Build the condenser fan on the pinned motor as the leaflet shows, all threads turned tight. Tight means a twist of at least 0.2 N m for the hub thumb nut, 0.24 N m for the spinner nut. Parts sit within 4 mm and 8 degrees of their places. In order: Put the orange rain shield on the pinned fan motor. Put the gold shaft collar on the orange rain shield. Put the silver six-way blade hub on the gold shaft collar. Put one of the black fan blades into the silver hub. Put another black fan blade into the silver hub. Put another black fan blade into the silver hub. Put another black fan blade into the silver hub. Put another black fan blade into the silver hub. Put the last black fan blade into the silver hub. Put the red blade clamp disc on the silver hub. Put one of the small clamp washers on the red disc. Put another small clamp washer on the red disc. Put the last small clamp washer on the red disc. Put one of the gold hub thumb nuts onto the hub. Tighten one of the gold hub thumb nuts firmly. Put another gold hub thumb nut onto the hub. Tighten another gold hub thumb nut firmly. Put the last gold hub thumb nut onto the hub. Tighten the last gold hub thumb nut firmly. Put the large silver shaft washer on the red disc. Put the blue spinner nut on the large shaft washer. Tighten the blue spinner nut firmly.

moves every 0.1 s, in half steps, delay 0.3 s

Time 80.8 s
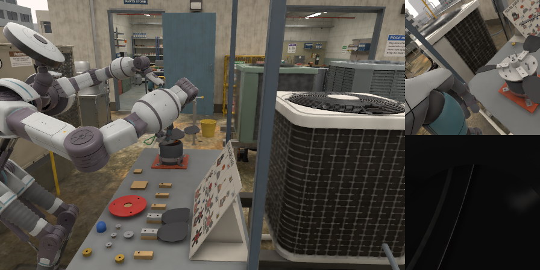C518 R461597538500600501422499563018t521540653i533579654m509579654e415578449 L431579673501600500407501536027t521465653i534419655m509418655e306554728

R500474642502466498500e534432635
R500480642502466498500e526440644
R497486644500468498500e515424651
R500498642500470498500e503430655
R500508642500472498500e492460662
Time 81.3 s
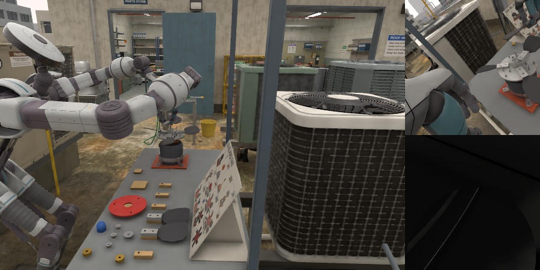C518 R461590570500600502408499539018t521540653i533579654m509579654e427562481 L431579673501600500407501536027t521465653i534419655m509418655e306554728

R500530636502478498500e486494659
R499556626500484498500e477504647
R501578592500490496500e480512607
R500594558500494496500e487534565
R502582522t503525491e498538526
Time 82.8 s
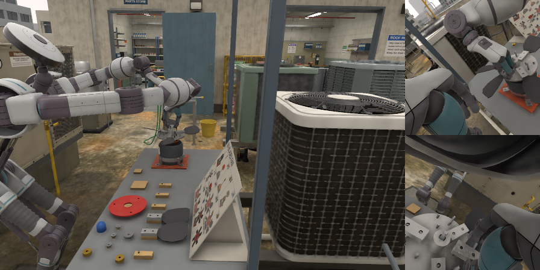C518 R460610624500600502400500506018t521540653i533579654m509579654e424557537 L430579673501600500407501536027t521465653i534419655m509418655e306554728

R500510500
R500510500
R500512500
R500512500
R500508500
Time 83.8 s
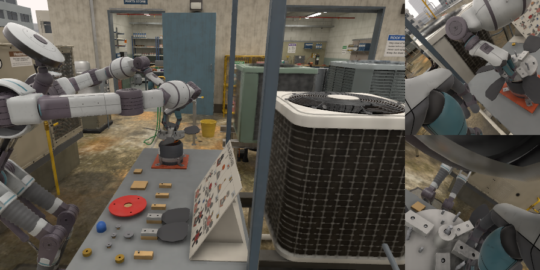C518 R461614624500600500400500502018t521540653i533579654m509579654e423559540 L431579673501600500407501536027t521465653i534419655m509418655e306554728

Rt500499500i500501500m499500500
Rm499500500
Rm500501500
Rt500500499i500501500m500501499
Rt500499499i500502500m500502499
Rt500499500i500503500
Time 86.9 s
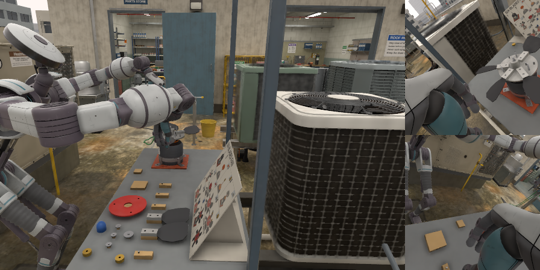C518 R461602524500600500439500579032t521532653i533584654m509584655e401555426 L431579673501600500407501536027t521465653i534419655m509418655e306554728

R501552372500536500500e416518436
R499554374500536500500e422516444
R499558374498536500500e423516450
R501558376498534500500e427516457
R501558378500526500500e442514468
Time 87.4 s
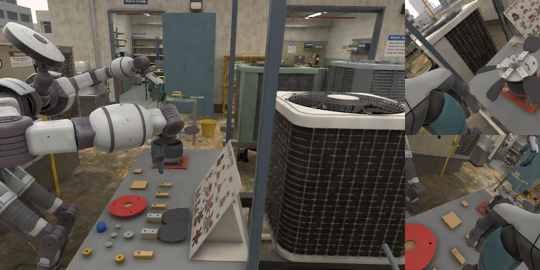C518 R462616488500600501471499596032t521532653i533584654m509584655e380560406 L431579673501600500407501536027t521465653i534419655m509418655e306553728

R499566380500520500500e450516474
R500564390498514498500e461514481
R499566406498510500500e475514488
R500556440
R500544474
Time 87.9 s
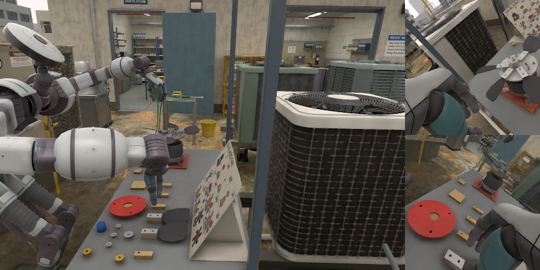C518 R462632456500600501497499600032t521532653i533584654m509584655e363564396 L430579673501600500407501536027t521465653i534419655m509418655e306554728

R502524496
hold
hold
hold
R498518500
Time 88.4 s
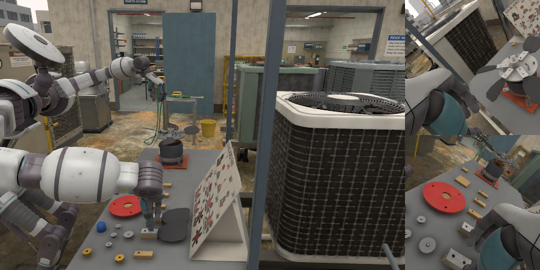C518 R462644442500600501501499600032t521532653i533584654m509584655e361567395 L431579673501600500407501536027t521465653i534419655m509418655e306554728

R498538500
R500548500
R502540500
R500524500
hold
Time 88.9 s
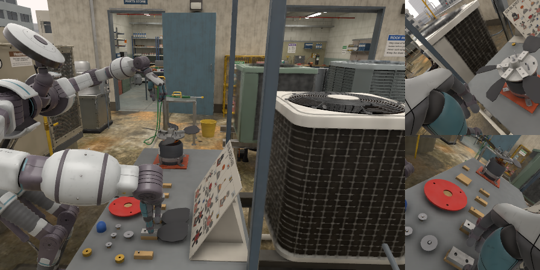C518 R462648442500600500501500600032t521532653i533584654m509584655e361568395 L430579673501600500407501536027t521465653i534419655m509418655e306554728

R500500500
Rt500500501m500498500
Rt500504501i500496501m500495500
Ri500496500m500495500
Rt500506500i500495500m500495500
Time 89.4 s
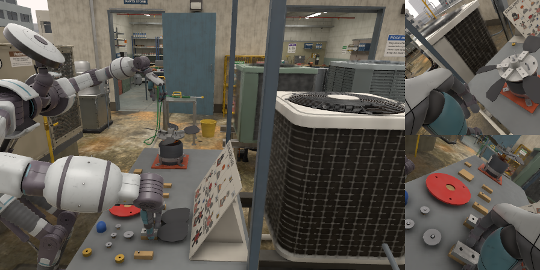C518 R462653442500600500501500600032t521532653i533584654m509584655e362570396 L430579673501600500407501536027t521465653i534419655m509418655e306554728

Rt500506500i500494500m500495500
Rt500506500m500494500
Rt500502499i500499499m500499499
Rt501513496i499496498m500495497
Rt502523492i499491496m499490495
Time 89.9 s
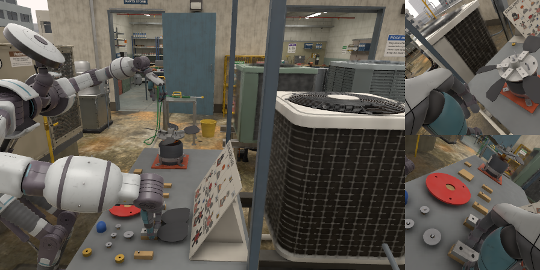C518 R462653442500600500501500600022t521536654i533580655m509579655e362570396 L431579673501600500407501536027t521465653i534419655m509418655e306554728

Rt503529490i498487496m499486494
hold
Ri498487496
hold
hold
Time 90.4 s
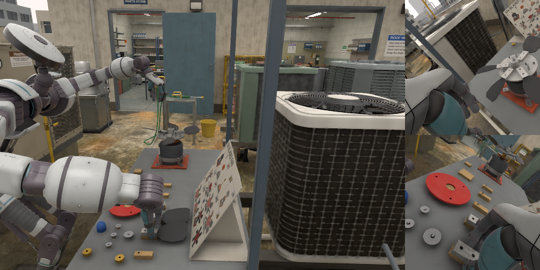C518 R462654442500600500501500600018t521539653i533578654m509577655e362570396 L431579673501600500407501536027t521465653i534419655m509418655e306554728

R500484500
R500464502
R501432516500502498500e492476495
R502410534
R505398563500504500500
R506410587500506502500
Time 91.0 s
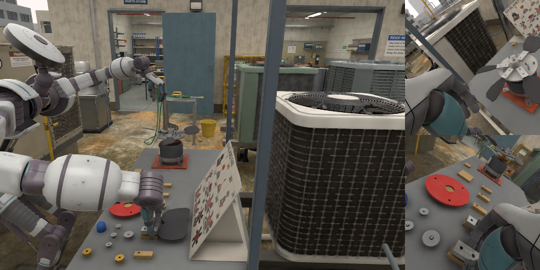C518 R462650442500600500501500600018t522539653i533577654m509577654e361569395 L431579673501600500407501536027t521465653i534419655m509418655e306554728

R510416609500510500500
R511428617500512500500e525478512
R511436623500512500500e537476519
R509442625500514500500e539478521
R509446627502514498500e544482525
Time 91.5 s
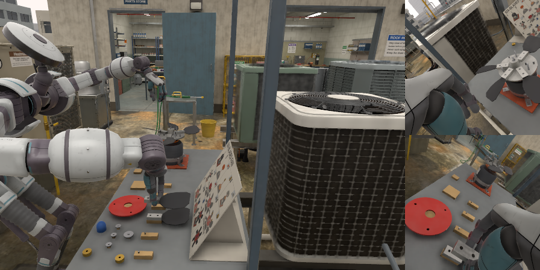C518 R463630456500600500505500600018t522539653i533577654m509577654e362564396 L430579673501600500407501536027t521465653i534419655m509418655e306553728

R509454629502514498500e546480527
R510458631502514498500e556480536
R510460633502514498500e561478543
R510462633502514498500e565476549
R510468633500514500500e568472555
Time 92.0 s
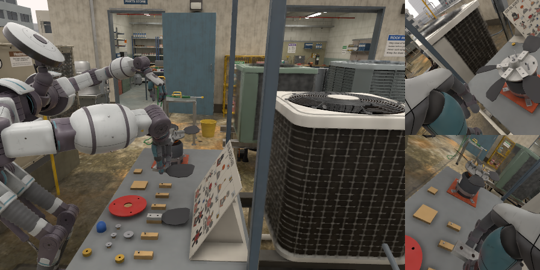C518 R465615488500600499517501599018t522539653i533577654m509577654e373558402 L430579673501600500407501536027t521465653i534419655m509418655e306554728

R510468635500514498500e570470559
R510472635502514498500e569472567
R510476635502514498500e567466573
R512480635502514498500e568466581
R510484635500514498500e568468589
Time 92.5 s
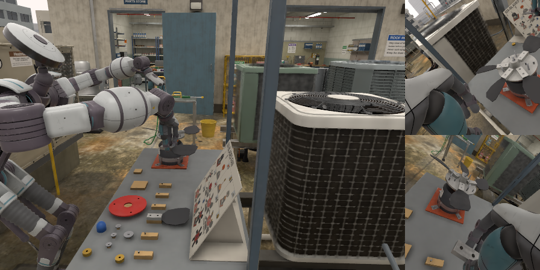C518 R468604525500600498530501595018t522539653i533577654m509577654e390551415 L431579673501600500407501536027t521465653i534419655m509418655e306554728

R512484637500512498500e565468595
R510492637500512498500e561472599
R512494637502512498500e557472604
R512506637500510498500e554482610
R512516631500508498500e548488610
